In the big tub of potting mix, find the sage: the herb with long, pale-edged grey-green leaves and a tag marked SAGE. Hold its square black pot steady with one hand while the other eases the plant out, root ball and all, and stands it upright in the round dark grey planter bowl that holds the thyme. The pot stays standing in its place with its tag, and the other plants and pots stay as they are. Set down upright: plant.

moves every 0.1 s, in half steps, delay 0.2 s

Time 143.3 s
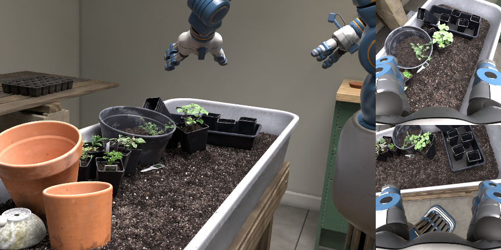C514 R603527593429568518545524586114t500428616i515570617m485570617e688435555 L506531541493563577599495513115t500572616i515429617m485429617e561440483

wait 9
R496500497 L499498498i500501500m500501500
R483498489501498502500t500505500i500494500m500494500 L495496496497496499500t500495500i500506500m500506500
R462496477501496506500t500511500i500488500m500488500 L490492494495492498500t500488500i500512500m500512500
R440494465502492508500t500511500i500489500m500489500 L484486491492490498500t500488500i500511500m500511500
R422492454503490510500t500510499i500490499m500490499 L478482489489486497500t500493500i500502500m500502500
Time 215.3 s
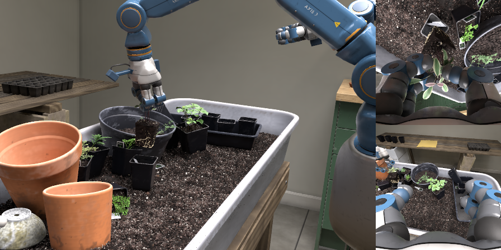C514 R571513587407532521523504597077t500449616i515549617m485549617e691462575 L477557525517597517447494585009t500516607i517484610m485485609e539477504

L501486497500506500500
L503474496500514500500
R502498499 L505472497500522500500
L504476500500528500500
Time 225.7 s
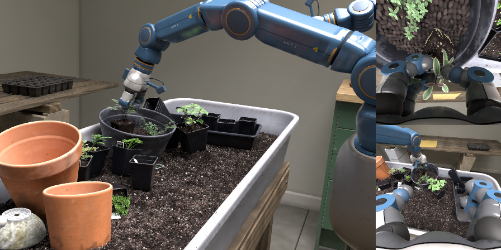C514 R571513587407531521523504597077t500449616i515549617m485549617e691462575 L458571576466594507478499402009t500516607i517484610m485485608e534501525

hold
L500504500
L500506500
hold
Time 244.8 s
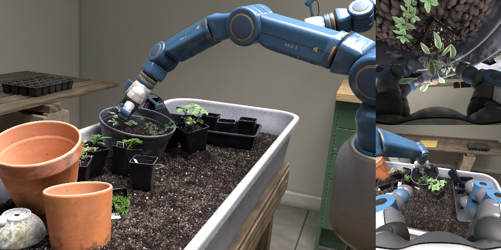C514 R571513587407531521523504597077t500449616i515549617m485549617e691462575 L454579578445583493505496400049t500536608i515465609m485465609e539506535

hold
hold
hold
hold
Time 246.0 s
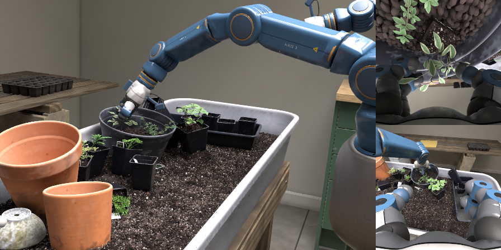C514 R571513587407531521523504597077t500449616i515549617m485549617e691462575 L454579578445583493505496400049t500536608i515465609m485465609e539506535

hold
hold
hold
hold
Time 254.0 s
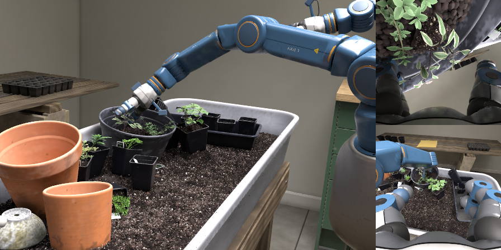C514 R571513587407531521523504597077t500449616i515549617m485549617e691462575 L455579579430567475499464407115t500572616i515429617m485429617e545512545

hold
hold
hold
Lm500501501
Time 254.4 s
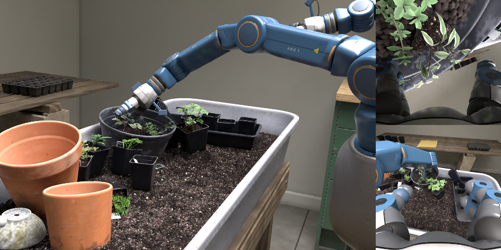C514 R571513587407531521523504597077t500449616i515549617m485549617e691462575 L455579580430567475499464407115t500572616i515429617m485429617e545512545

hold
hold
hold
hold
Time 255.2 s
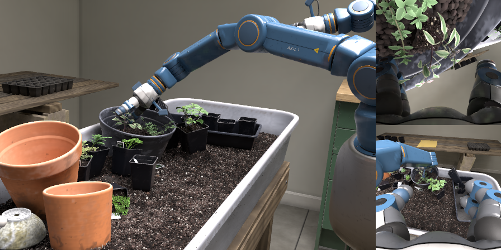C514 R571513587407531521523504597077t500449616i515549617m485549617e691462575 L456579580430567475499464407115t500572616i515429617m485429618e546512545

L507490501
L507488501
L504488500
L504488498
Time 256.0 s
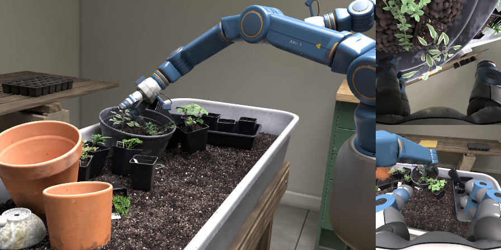C514 R571513587407531521523504597077t500449616i515549617m485549617e691462575 L458574580430567475499464407115t500572616i515429617m485430618e547506545

L501484493
L501486493
L500486491
L501484490
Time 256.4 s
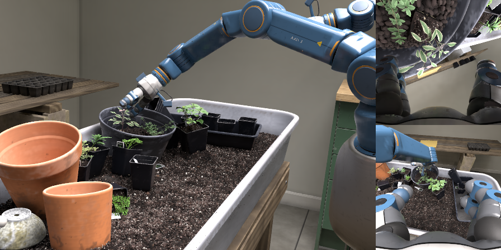C514 R571513587407531521523504597077t500449616i515549617m485549617e691462575 L458571578430567475499464407115t500572616i515429617m485430618e548503544

L509476488
L518466488
L520464487
L518468488
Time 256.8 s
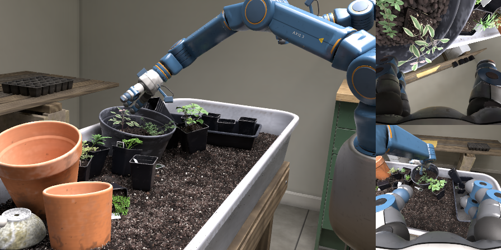C514 R571513587407532521523504597077t500449616i515549617m485549617e691462575 L460567576430567475499464407115t500572616i515429617m485430618e549498543

L513478491
L509486495
L505492497
hold
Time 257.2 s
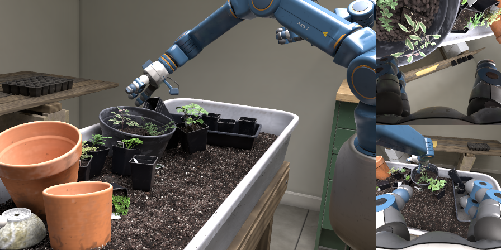C514 R571513587407531521523504597077t500449616i515549617m485549617e691462575 L463561574430567475498464407115t500572616i515429617m485430618e552489541

hold
hold
hold
hold
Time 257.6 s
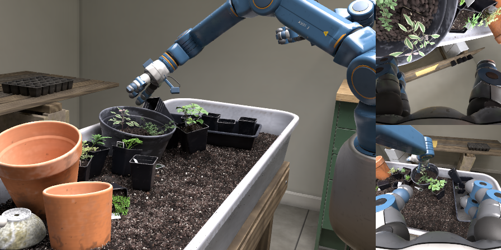C514 R571513587407531521523504597077t500449616i515549617m485549617e691462575 L464560574430567475499464407115t500572616i515429617m485430618e552488540

hold
hold
hold
hold
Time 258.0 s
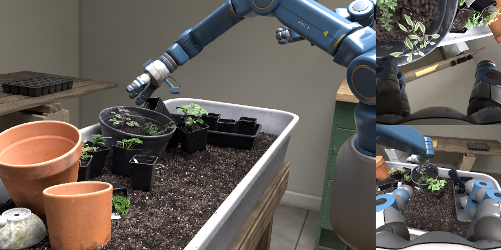C514 R571513587407531521523504597077t500449616i515549617m485549617e691462575 L464560574430567475499464407115t500572616i515429617m485430618e552488540

hold
hold
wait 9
L506488494504496500500t500495501i500506500m500505500
L513474491512490500500t500488500i500511500m500511499
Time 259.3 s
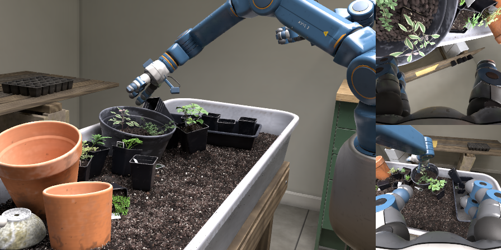C514 R571513587407531521523504597077t500449616i515549617m485549617e691462575 L464560574430567475499464407115t500572616i515429617m485430618e552488540

L522460486517482502500t500488500i500511500m500510499
L524456482522476502500t500490499i500510499m500509499
L520466482526474502500t500490499i500510499m500510499
L515478481526474502500t500489500i500511500m500511500
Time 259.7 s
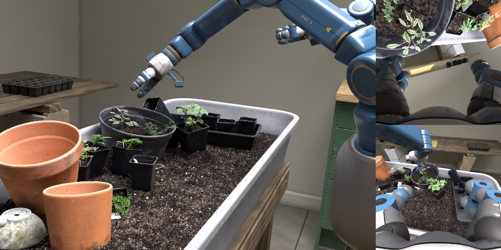C514 R571513587407531521523504597077t500449616i515549617m485549617e691462575 L467554572432569475508473404098t500561616i515440618m485440618e554483538

L511490478525472500500t500488500i500512500m500512500
L509496479526472502500t500488500i500512500m500512500
L506500478526472502500t500489500i500512500m500512500
L506500478526474502500t500488500i500512500m500512500
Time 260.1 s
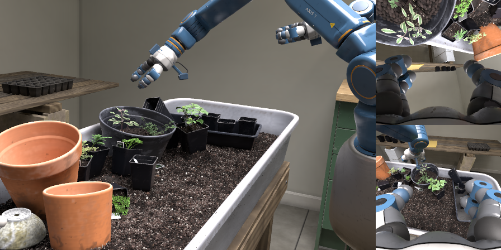C514 R571513587407531521523504597077t500449616i515549617m485549617e691462575 L470550568436573475529493404074t500549616i515452618m485452618e556476534

L506500478526474502500t500488500i500512500m500512500
L507500480526474502500t500488500i500512500m500512500
L506500478526472502500t500487500i500513500m500513500
L506500478526472502500t500487500i500513500m500513500
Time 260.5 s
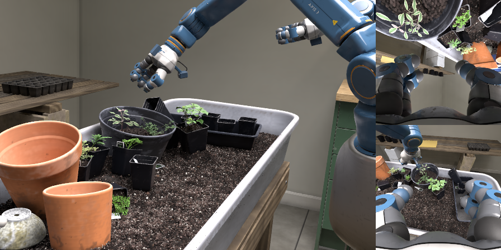C514 R571513587407531521523504597077t500449616i515549617m485549617e691462575 L471550563440577478547512413048t500536616i515465618m485465618e556473531

L506500478526474502500t500492500i500508500m500508500
L507500480526474502500t500496498i500504498m500504498
L506500478526472502500t500497499i500503499m500503499
L506498478526474502500
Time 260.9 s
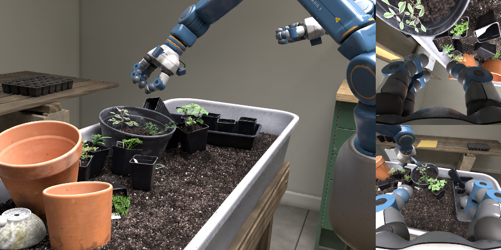C514 R571513587407531521523504597077t500449616i515549617m485549617e691462575 L473550558443580482564529429025t500524616i515477618m485477618e557470527

L507500480526474502500t500495498i500505499m500504499e501484477
L507500480526472502500t500492496i500507497m500507497
L506500478526474502500t500499501i500501501m500501501
L506500478526474502500t500502501i500499501m500499501
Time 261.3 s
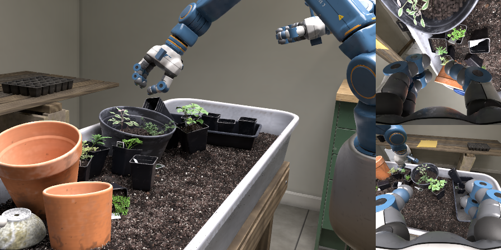C514 R571513587407531521523504597077t500449616i515549617m485549617e691462575 L474550554445582486576543451018t500520615i515480617m485480617e558466523

L507500480526472502500t500499500i500501500m500501500
L506500478526472502500t500501501i500499500m500499500
L506500478526474502500t500498499i500502499m500502499
L506500478526474502500t500495498i500505498m500504498
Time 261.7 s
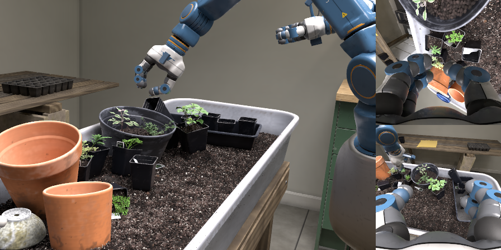C514 R571513587407531521523504597077t500449616i515549617m485549617e691462575 L476551550446584492583551477015t500519615i515482617m485481617e559463519

L508504477523472501500t500501500i500499500m500499500
L507508476523472501500t500499500i500501500m500501500
L505514472522472499500t500504502i500498502m500498502
L505518472522470499500
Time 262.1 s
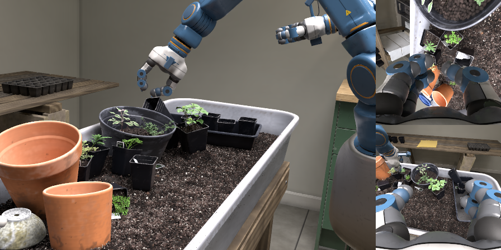C514 R571513587407531521523504597077t500449616i515549617m485549617e691462575 L477551544446584496584554505011t500517614i515483616m485483616e561460516

L504520470522468499500
L504522470521470497500
L503522469521470497500
L503522469521468497500
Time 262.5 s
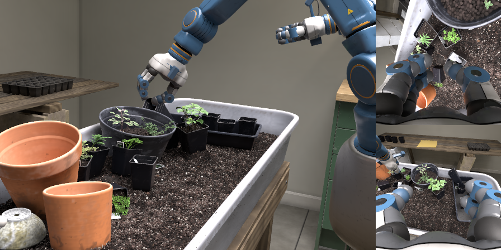C514 R571513587407531521523504597077t500449616i515549617m485549617e691462575 L478555538447585499580550534016t500520615i515482618m485481617e561460515

L503522469521468497500
L504524470521470497500
L504524470521470497500
L505522468519470497500
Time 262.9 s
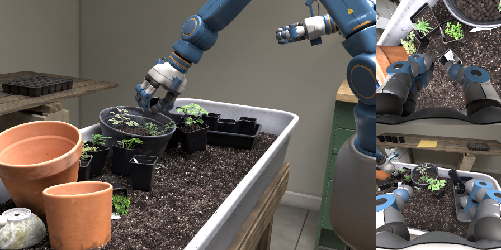C514 R571513587407531521523504597077t500449616i515549617m485549617e691462575 L479561532449586500569541560016t500520616i515482618m485481618e560460514

L505522468520470498500
L504522470521470497500
L503522469521468497500
L503524469521468497500
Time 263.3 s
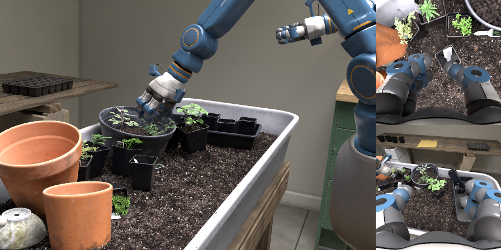C514 R571513587407531521523504597077t500449616i515549617m485549617e691462575 L480565526450587502556530577016t500520616i515482618m485481618e558461513

L504528473521470497500
L502532478521470497500
L499540485520472498500
L496544493517474498500
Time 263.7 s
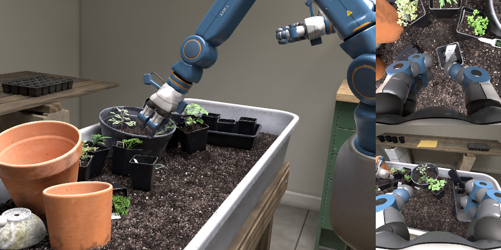C514 R571513587407531521523504597077t500449616i515549617m485549617e691462575 L481572519451587505533513594016t500520616i515482618m485481618e554463509

L496538497512480498500
L497526499509488500500
L499512498504494500500
L501502497
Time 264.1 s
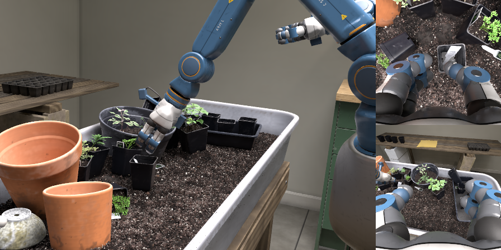C514 R571513587407532521523504597077t500449616i515549617m485549617e691462575 L480581517452587506516502599016t500520616i515482618m485481618e548468509

hold
hold
L496512500
L489526501
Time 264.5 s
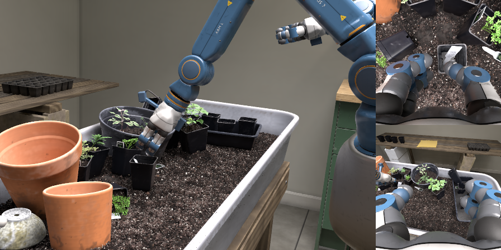C514 R571513587407531521523504597077t500449616i515549617m485549617e691462575 L480581517451587506514501599016t500520616i515482618m485481618e547469508

L488534502
L488532502
L491530500
L492528502
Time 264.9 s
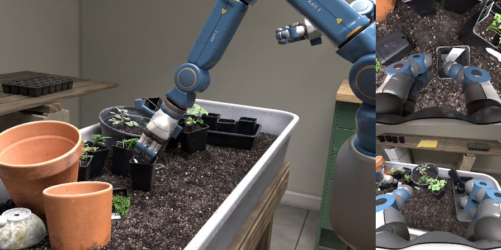C514 R571513587407532521523504597077t500449616i515549617m485549617e691462575 L478587517452587506514501599016t500520616i515482618m485481618e544473510

L495526498
L497522499
L498520501
L498518501
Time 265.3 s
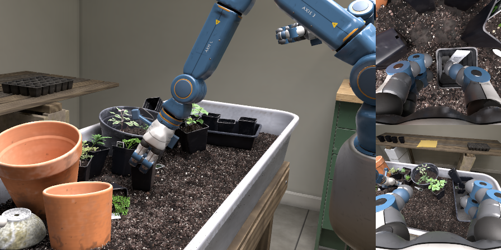C514 R571513587407532521523504597077t500449616i515549617m485549617e691462575 L476593517452587506514501599016t500520616i515482618m485481618e540478511

L499510498
hold
L500500500
hold
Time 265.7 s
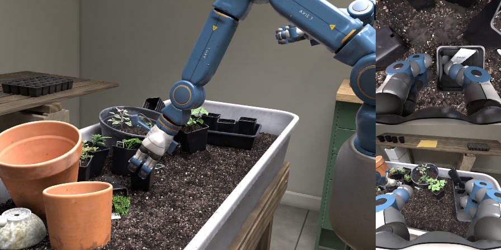C514 R571513587407532521523504597077t500449616i515549617m485549617e691462575 L476597518451587506514501599016t500520616i515482618m485481618e538481512

hold
hold
hold
hold
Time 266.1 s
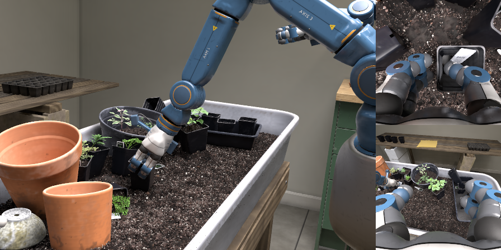C514 R571513587407531521523504597077t500449616i515549617m485549617e691462575 L475597518451587506514501599016t500520616i515482618m485481618e538481512

hold
hold
hold
hold
